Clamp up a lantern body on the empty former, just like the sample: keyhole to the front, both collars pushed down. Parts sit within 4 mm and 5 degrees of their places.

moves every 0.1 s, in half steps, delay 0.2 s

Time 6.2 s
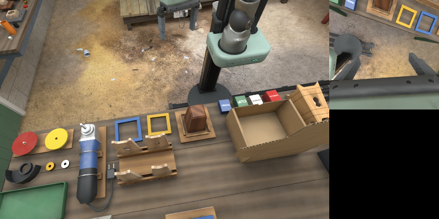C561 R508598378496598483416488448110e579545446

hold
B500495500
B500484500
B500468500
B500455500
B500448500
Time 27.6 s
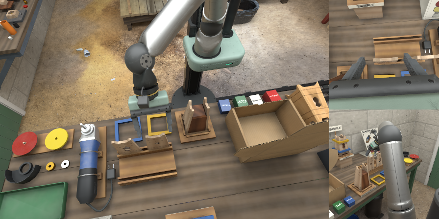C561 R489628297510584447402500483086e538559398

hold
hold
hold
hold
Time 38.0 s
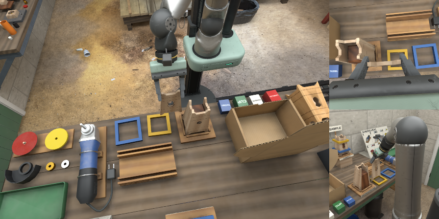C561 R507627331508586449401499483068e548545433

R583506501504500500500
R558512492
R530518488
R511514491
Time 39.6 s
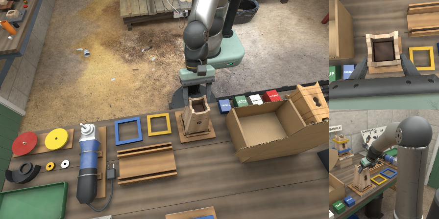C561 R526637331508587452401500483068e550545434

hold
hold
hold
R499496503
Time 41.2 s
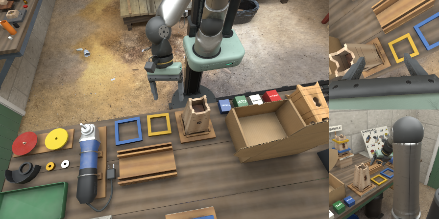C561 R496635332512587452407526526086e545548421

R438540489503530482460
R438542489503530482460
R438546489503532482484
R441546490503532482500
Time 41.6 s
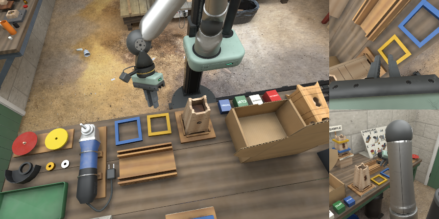C561 R482644329513587452421538548001e538554408

R439546491502530480500
R441546490502530480500
R441546490503530482500
R441544490503530482500
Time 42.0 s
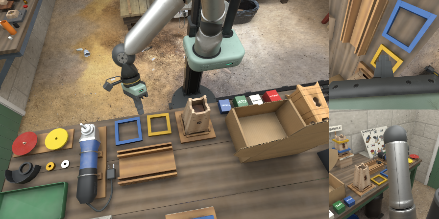C561 R468654327515586451441547566000e529562397

R439546491503530482500
R441546490503530482500
R453536490503524485500
R465526495501518490500
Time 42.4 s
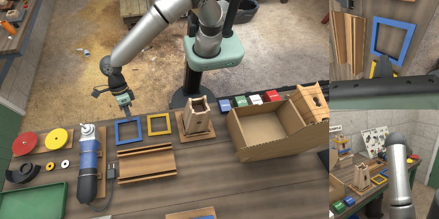C561 R455665325516585450465552578000e518573389

R483514498
hold
R500498500500500500500
hold
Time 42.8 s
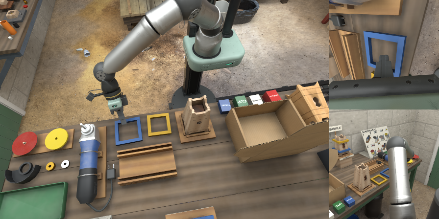C561 R450668324516585450474553581000e514577387

R500500500
R502504499
R501520495
R503536494
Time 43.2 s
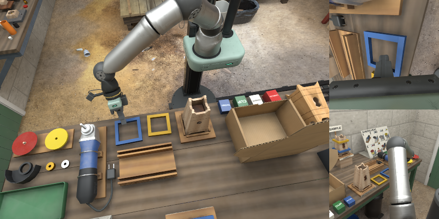C561 R450668324516585450474553581000e514577386

R500534509
R495524528
R492512542
R491506549
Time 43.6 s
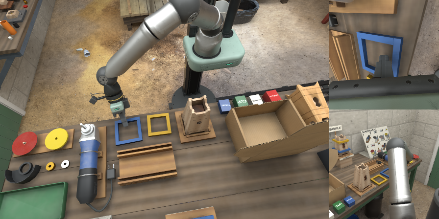C561 R450675326516585450474553581000e512579386

R491506549
R493504541500500500500
R496496525494500497500
R497482511485498495500
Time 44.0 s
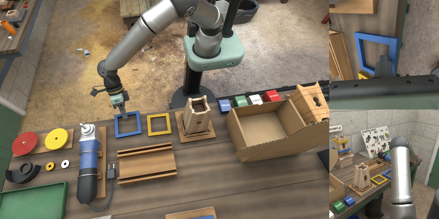C561 R449675336516585449474553581000e511576390

R499472505479494491500
R498470508472492488500
R490478519470494487500
R485488530470494487500
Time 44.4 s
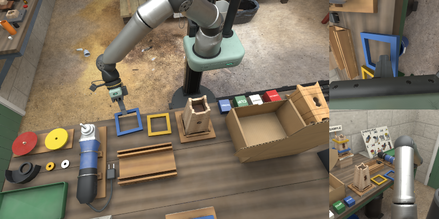C561 R448670338523574437475567570000e506575395

R484496532470492487500
R484502532468492488500e447532521
R487510526468494488500
R491516517472494488534
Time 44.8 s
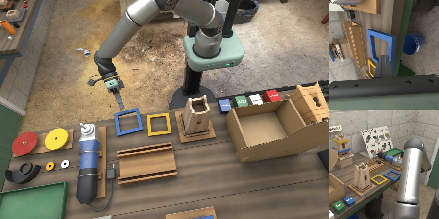C561 R445669345533555423479583551000e495579401

R494518510478494490500
R498516504483496494500
hold
R501502502497500499500
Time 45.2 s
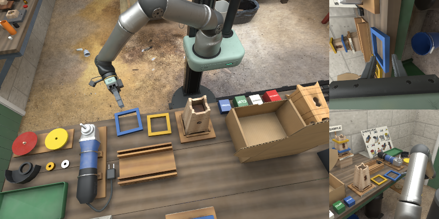C561 R443672347539539416483592535034e485588404

hold
hold
hold
hold
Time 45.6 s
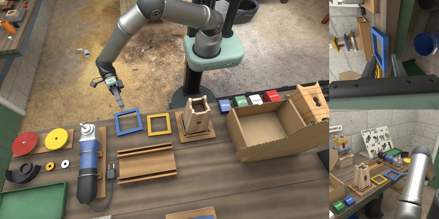C561 R443673348539537416484593533034e485588405

R501506495493498495500
R502512492485496490500
R502514487477496488500
R505512485471494486500
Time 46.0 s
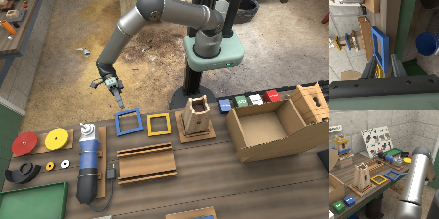C561 R444674347542531415487595528034e482592405

R508510482470494485500
R510506481472494484500
R511502482479496487500
R508500486487498494500
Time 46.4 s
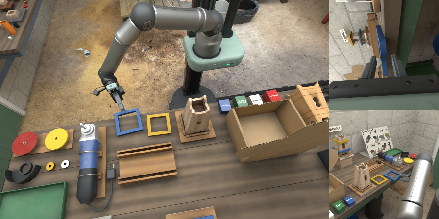C561 R445676343548507413497600507034e475603406

R507498489494498497500
hold
R501502497
R500500500500500500466
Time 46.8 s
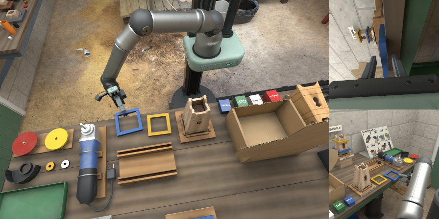C561 R447676340550500413501600500034e474607406

hold
hold
hold
hold
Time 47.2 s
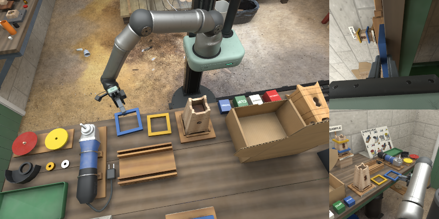C561 R447676340550500413500600500013e474607406

hold
R502476499
R506448499
R525428500500502500500
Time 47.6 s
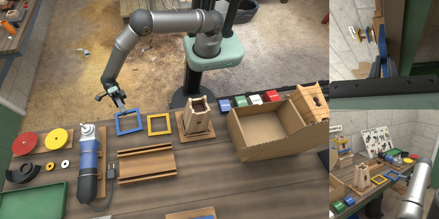C561 R447674340549500413501600500013e474605406

R545420498
R561420498498502501500
R570426497500502500500e559418503
R571430496500502500500
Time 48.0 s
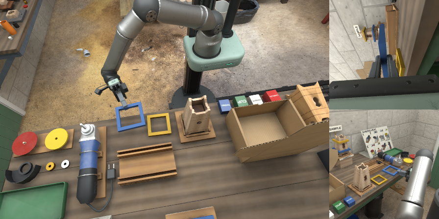C561 R456657340548500412500600500013e483588408

R571430496
R572430498500502500500
R572430498500502500500
R572430498500502500500
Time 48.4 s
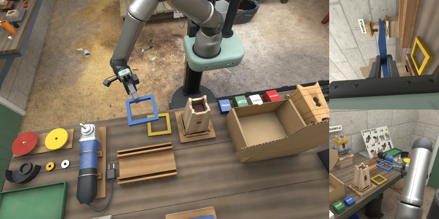C561 R472642339546500411500600501013e498571411

R574432497500502500500
R580444496500502500500
R588456496499502498500
R595476497499502498500
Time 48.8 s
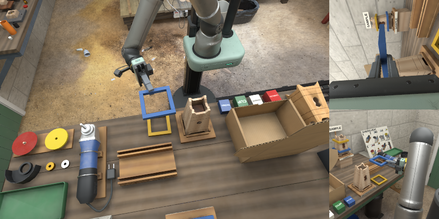C561 R489627338544501410500600501013e514557418

R599492496500502500500
R598500495500502500500
R592504496500502500500
R570512497500502500500
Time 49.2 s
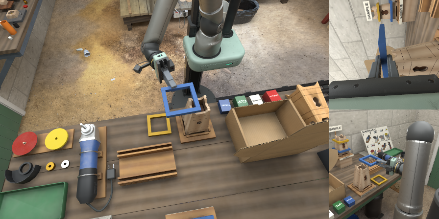C561 R510624337542500409501600500013e527551423

R545516498
R521510500
R505502501
R500500500
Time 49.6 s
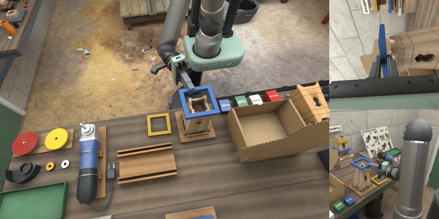C561 R522627337541500409501600500013e531549424

hold
hold
hold
R500524500
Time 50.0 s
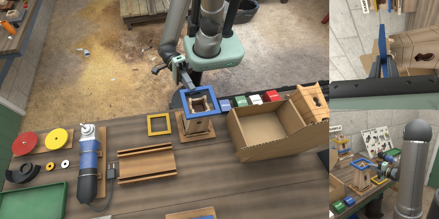C561 R522627337541500409501600500013e531549424

R500550500
R500568500
R503578501
R502582499
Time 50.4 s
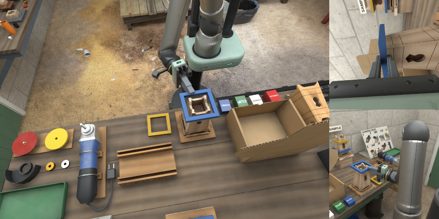C561 R522636337541500409501600500013e524554416

R500580500498500501500
R500568500
R500556500
R500542500
